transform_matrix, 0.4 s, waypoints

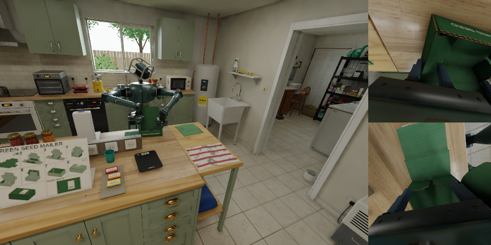R 456 -56 80, 0 -1 -100, -100 4 0, 99. L 447 144 58, -40 -13 -91, 0 -99 14, 38. Base. Camera 1848 -84 770, -86 30 -42, 30 95 6
right matrix: -0.042 -0.999 0.003 0.456 -0.999 0.042 -0.008 -0.056 0.008 -0.003 -1.000 0.080; gripper: 0.099
left matrix: 0.916 -0.004 -0.402 0.447 -0.060 -0.990 -0.126 0.144 -0.397 0.139 -0.907 0.058; gripper: 0.038
base: 0.000 0.000 0.000

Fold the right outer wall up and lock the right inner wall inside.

right matrix: -0.040 -0.999 -0.007 0.454 -0.999 0.040 -0.010 -0.055 0.010 0.007 -1.000 0.066
left matrix: 0.824 -0.153 -0.546 0.453 -0.050 -0.979 0.199 0.150 -0.565 -0.137 -0.814 0.037; gripper: 0.024
